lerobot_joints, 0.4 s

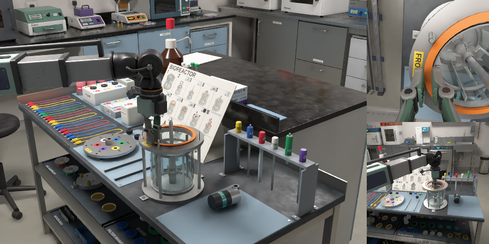R joints 35 93 103 103 0 -94 45, 591 -381 978, -1 0 -100, 98 17 -1, 9. Torso joints 681. Base. Camera -18 -1361 1501, 55 75 -38, 80 -60 -2
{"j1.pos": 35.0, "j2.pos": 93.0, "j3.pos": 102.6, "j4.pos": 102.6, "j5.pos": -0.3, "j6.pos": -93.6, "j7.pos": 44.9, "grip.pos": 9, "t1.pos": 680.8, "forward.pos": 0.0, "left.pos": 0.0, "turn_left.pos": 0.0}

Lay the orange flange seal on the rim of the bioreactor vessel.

{"j1.pos": 35.1, "j2.pos": 92.9, "j3.pos": 102.6, "j4.pos": 102.6, "j5.pos": -0.2, "j6.pos": -93.5, "j7.pos": 44.9, "grip.pos": 21, "t1.pos": 680.6, "forward.pos": 0.0, "left.pos": 0.0, "turn_left.pos": 0.0}
